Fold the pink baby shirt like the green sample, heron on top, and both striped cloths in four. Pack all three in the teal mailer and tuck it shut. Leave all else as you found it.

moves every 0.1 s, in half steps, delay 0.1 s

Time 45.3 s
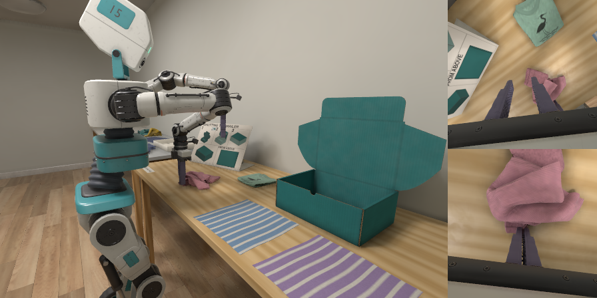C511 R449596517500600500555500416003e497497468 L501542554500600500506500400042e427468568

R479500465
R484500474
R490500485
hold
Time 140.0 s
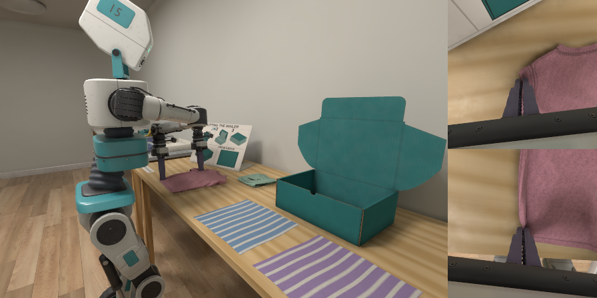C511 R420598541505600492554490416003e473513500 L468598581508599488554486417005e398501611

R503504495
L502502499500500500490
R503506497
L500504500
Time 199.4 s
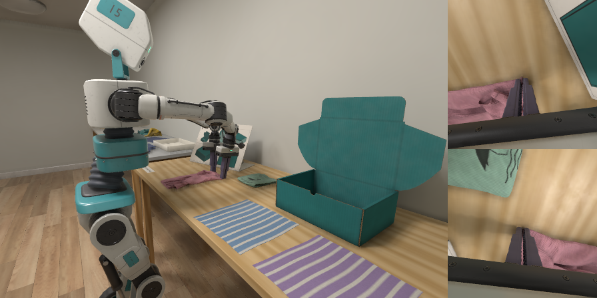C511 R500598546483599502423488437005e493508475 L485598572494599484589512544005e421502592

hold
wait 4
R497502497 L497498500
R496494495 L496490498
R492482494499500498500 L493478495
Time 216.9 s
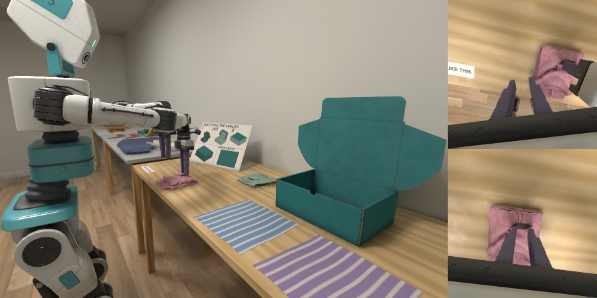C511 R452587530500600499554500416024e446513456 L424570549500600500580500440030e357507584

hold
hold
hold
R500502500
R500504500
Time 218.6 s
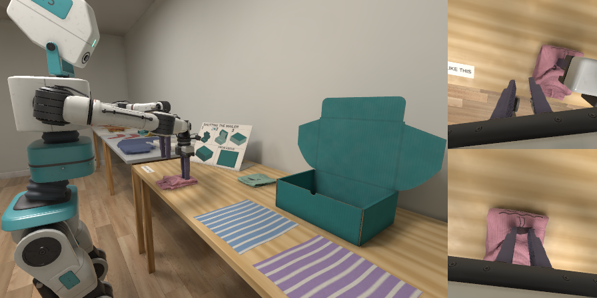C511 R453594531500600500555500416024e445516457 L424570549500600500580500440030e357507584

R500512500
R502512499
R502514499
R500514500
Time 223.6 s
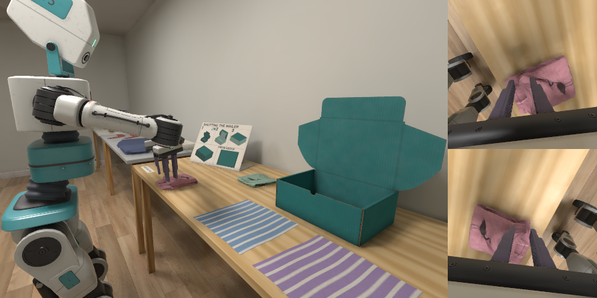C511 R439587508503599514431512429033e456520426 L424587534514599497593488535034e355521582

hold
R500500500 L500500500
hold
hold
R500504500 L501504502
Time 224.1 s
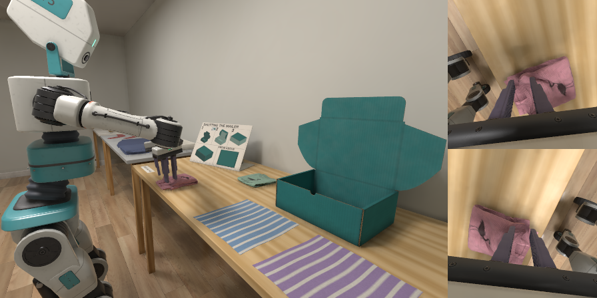C511 R439587508503599514430512430033e456521426 L424587534514599497593488536034e355521582

R501510502 L501510502
R503516503 L503516500
R504520505 L503520500
R504522505 L503522500
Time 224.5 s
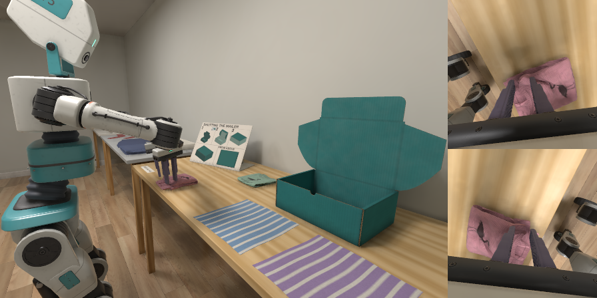C511 R439591509503599514430512430033e456522427 L425591534514599497593488536034e355522581

R504520505502500499500 L503520500
R503516503 L503516500
R503512500 L503512500
R503508500 L500508500
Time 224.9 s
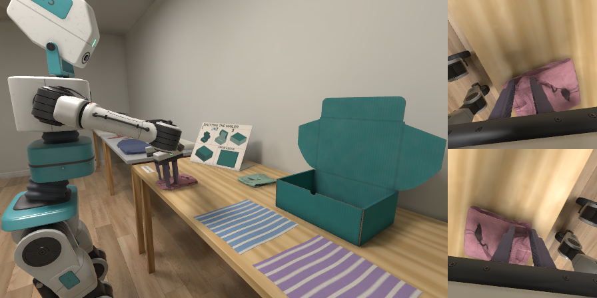C511 R440594510503599515430513430033e455524427 L425594534514599497593488536034e355524581

hold
hold
hold
R501498502 L501500502
R503498503500500500490 L503500500500500500490
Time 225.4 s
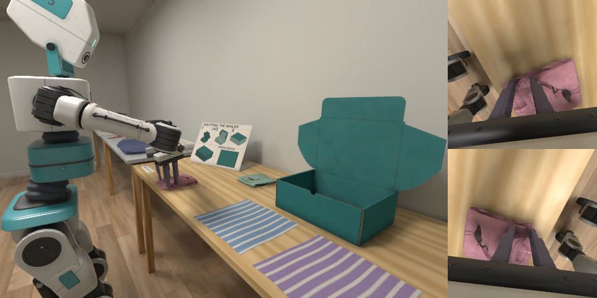C511 R440595510503599515430513430033e455524427 L425595534514599497593488536034e355524581

R503500503 L506498501
R504500505 L507498502
R504500505 L505500503
R505500503500500500490 L505500503498498501490
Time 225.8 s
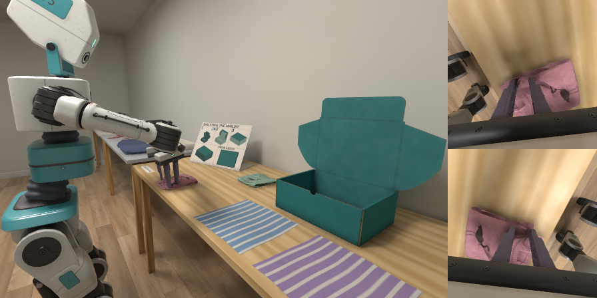C511 R441595511503599514430513430024e455524428 L426595534514599497593488536024e356524580

R505500503500500500490 L505500503498498501490
L504500502500500500500
R500500503
hold
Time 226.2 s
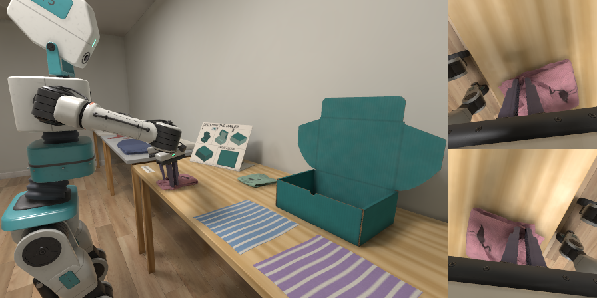C511 R441595511503599514430512430014e455524428 L427594535514599497592488536014e356524580

hold
hold
R505500503501502502493 L505500503502500499493
R511498507501502502493 L511500507502500499493e506490501
R508498504500500500493 L508500504500500500493e501494502
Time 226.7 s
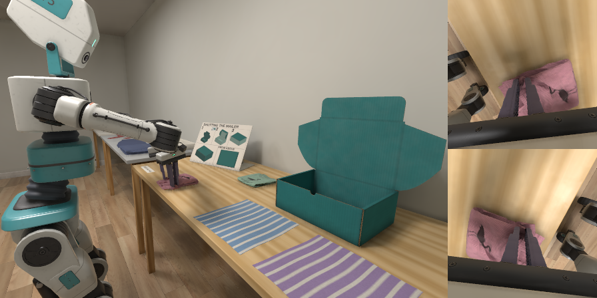C511 R442595512503599515429512431014e455524428 L428594535515599497592487536014e356524580

Le500498500
L500500500
R498502501500500500495
hold
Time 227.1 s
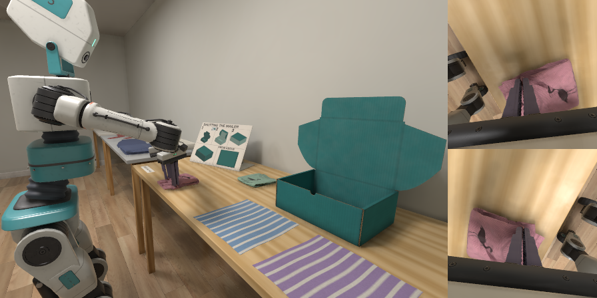C511 R443594512503599515429513431003e455523428 L429594536514599497592488536006e357523580

hold
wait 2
R503496500 L501496502
R505490503 L505490503
R509480505 L508480506
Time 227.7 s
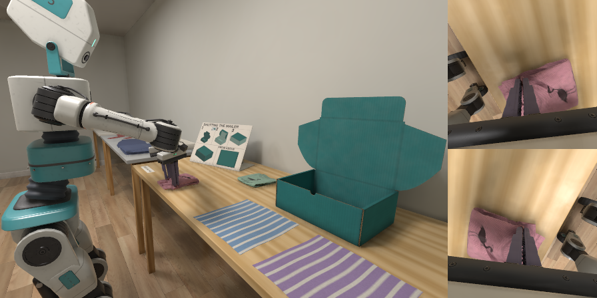C511 R443593512503599515429512431003e455523429 L429593536515599497592488536006e357523580

R512474508 L509474508500502500495
R515472509 L510472510
R514472507 L512472508
R512472508 L512472508
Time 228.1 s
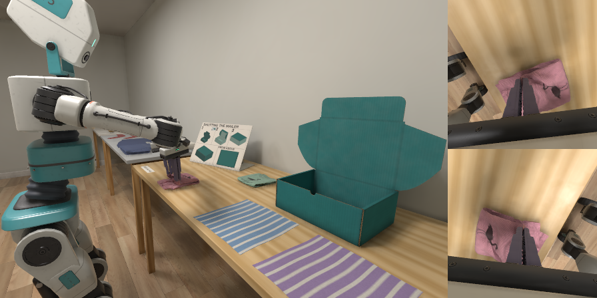C511 R446587514503599515429512431003e456520430 L431587538515599497593487536004e358520580

R512472508499498498500 L512474508
R509478505 L508478506
R508486504 L505486503
L503494503
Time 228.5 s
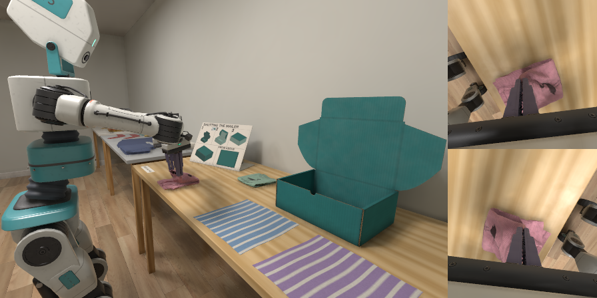C511 R448583515503599514430512430003e456518431 L433583539515599497593488536004e359518580

hold
L500500500
hold
R500500500 L500500500
R503496503 L503496503
R507490505 L508490506
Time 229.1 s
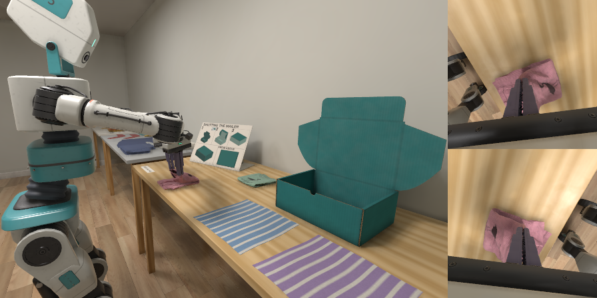C511 R449582516503599514430512430003e456517432 L434582539515599497593487536004e360517580

R516480510500500503500 L514480511498500501500
R524472514 L520472515
R527470517498500501500 L525470518498500501500
R527470517498500501500 L525470518
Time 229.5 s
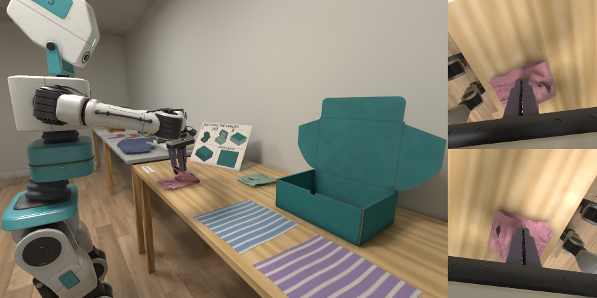C511 R453577518502599514430511430003e456514434 L438577542513599496593489536004e362515579

R527470517500500503500 L525470518498500501500
R527472517500500503500 L524472519500500503500
R528474516498500501500 L526472520500500503500
R528472518498500501500 L526472520498500501500
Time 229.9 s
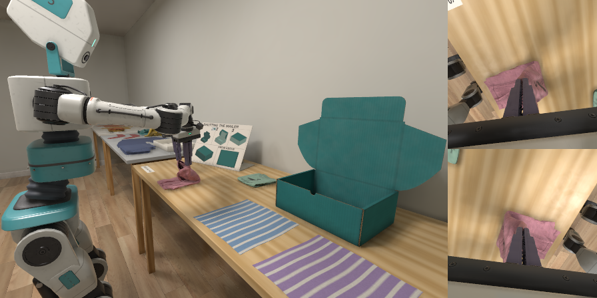C511 R459571522499599513429508430003e455511439 L444570547512599495593491536003e366511577

R528472518498500501500 L526474520497500503500
R528474518497500503500 L526474520
R530474517 L526476520500500503500
R530476517498500501500 L528476521498500504500
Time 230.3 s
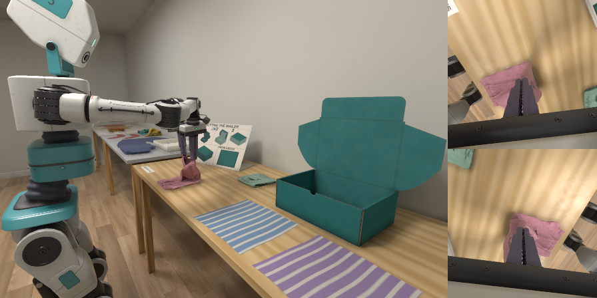C511 R466564526497599511429506430003e453506445 L450564551509599493593494536003e371507574

R531476519497500503500 L529476520498500504500
R529478520498500504500 L529476520500500503500
R521484516500500503500 L521482516500500503500
R514490507 L512490508
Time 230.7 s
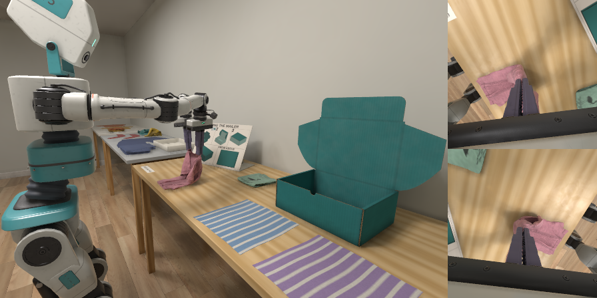C511 R472560530494599510429502430003e449502453 L455560555506599491593497536003e377503568

L505496503
hold
R500500500
R500500500498500501500
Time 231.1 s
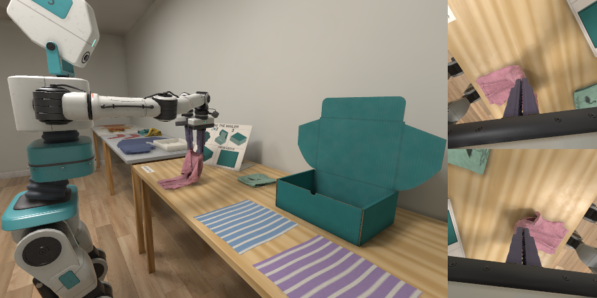C511 R472559530494599510429503429003e449501454 L456559555506599492593497536003e378502567

hold
hold
L500500500498500501500
hold
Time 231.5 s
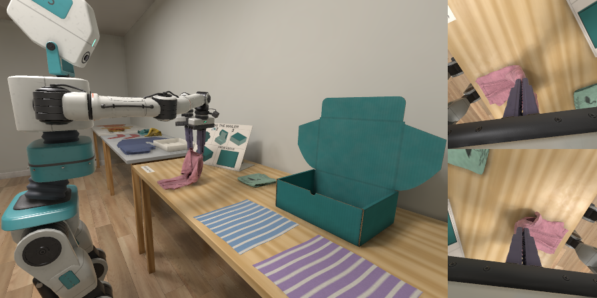C511 R472559530494599509429502429003e449501455 L456559555506599491593498536003e378502567

hold
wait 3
R499500498 L497500500 B501500500
R497500497 L496500498 B502500500
R495500497 L495500497 B504500500
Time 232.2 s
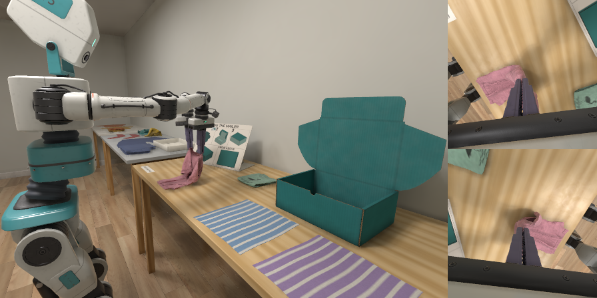C511 R472559530494599509429502429003e449501454 L456559555506599491593498536003e378502568

R491500495 L492500494 B505500500
R489500493 L489500493 B506500500
R488500492 L486500493 B507500500
R485500491 L485500491 B509500500
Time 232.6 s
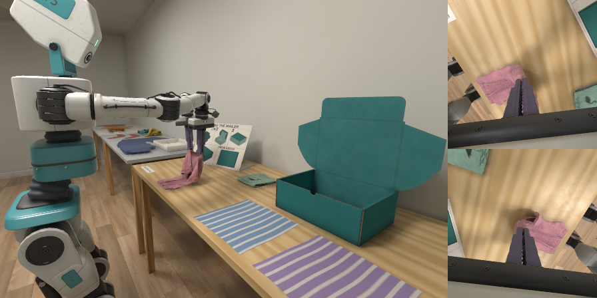C511 R472559530494599509429502429003e453502453 L456559555506599491593498536003e378503571

R484500490 L484502490 B510500500
R483502488 L483500488 B511500500
R480500485 L479500486 B511500500
R477500485 L477500485 B512500500
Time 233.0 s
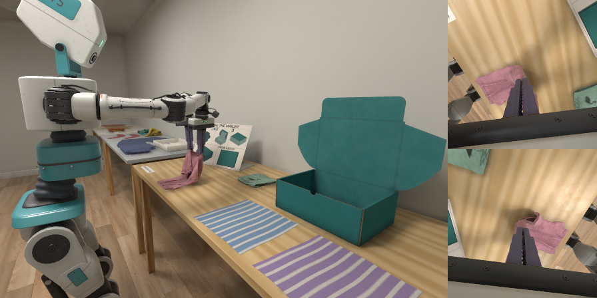C511 R473559530494599509429502430003e459503451 L456559555506599491593497536003e379504577

R477500485 L476500486 B513500500
R477500485 L476500486 B514500500
R476500483 L475502485 B515500500
R473500483 L475500482 B516500500
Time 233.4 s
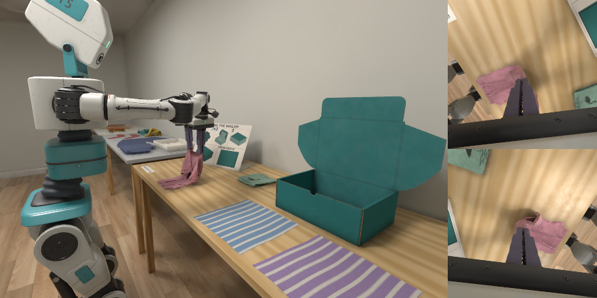C511 R472559530494599509429502430003e466504450 L456559555506599491593497536003e381505583

R473500483 L473500483 B516500500
R473500483 L473500483 B516500500
R472500482 L473500483 B516500500
R472500482 L472500482 B516500500
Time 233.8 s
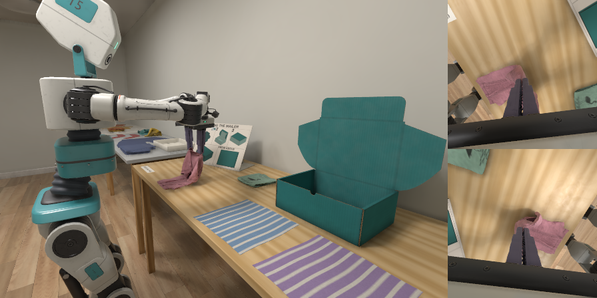C511 R472559530494599509429502430003e474505450 L456559555506599491593497536003e384506589

R472500482 L472500482 B516500500
R472500482 L472500482 B517500501
R472500482 L473500483 B517500501
R475500482 L473500483 B516500500
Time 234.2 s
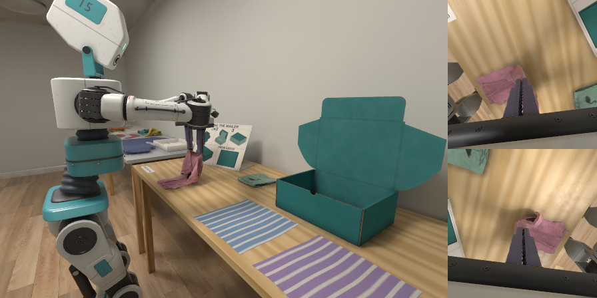C511 R472559530494599509429503429003e481506450 L456559555506599491593497536003e387507596

R475500482 L473500483 B515500500
R473500483 L473500483 B515500500
R475500485 L475500485 B515500500
R477500485 L477500485 B514500500
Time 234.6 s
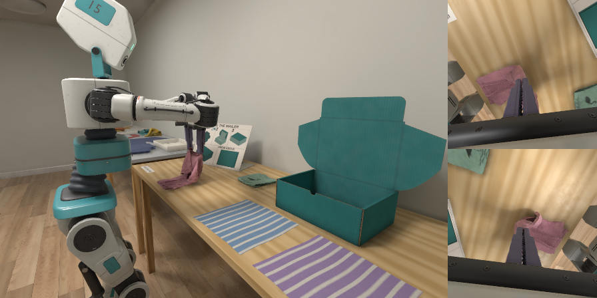C511 R472559530494599509429503429003e488507451 L456559555506599491593497536003e390508601

R479500486 L479500486 B513500500
R479500486 L479500486 B512500500
R480500488 L480500488 B511500500
R483500488 L483500488 B510500500
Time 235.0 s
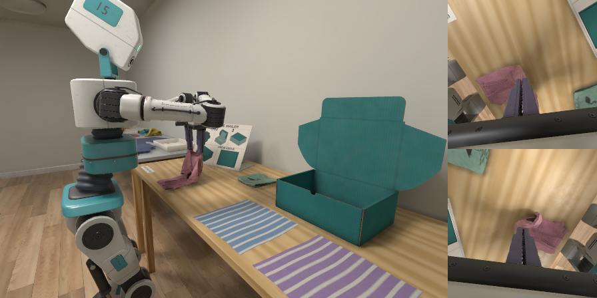C511 R472559530494599509429502429003e491508452 L456559555506599491593498536003e392508604

R486500489 L484500490 B509500500
R487500490 L486500493 B508500500
R486500493 L489500493 B507500500
R491500495 L489500493 B506500500
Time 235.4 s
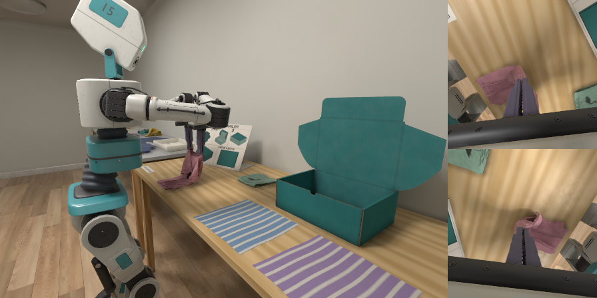C511 R472559530494599509429502429003e496508453 L456559555506599491593498536003e394508607

R493500495 L492500494 B505500500
R495500497 L495500497 B503500500
B502500500
R499498498
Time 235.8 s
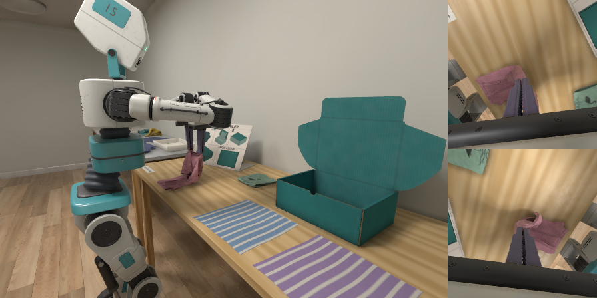C511 R472559530494599509429502429003e497508454 L456559555506599491593498536003e395508608

hold
hold
R500500500
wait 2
R504504502 L504504502
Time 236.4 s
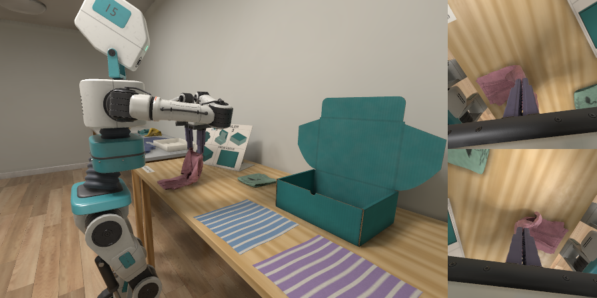C511 R472559530494599509429502429003e497508454 L456559555506599491593498536003e396508608

R507508505498500501500 L507508505498500501500
R513516510497500503500 L513516510498500504500
R521524514498500504500 L523524515498500504500
R525530515498500504500 L527528517498500504500
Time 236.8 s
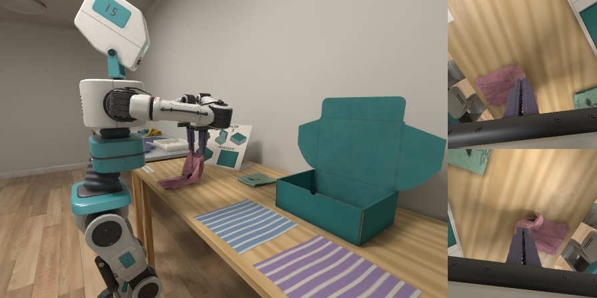C511 R475563532492599508429500429003e497510455 L459563557503599490593501536003e397510607

R524530517497498505500 L524530517498500504500
R524528517495498504500 L523530515498500504500
R524528517497500503500 L524528517495500504500
R524530517498500504500 L524528517495500504500
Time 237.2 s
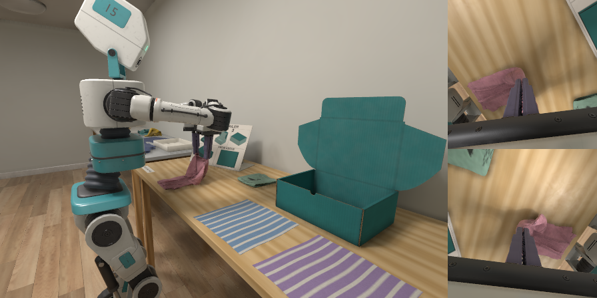C511 R480568535489599505430495429003e496512458 L464568560500599488593504536003e399512606

R524530517497500505500 L523528515498500504500
R523528515497500505500 L523530515498500504500
R523528515498500504500 L524530517497500505500
R523530515495502504500 L524530517497498505500
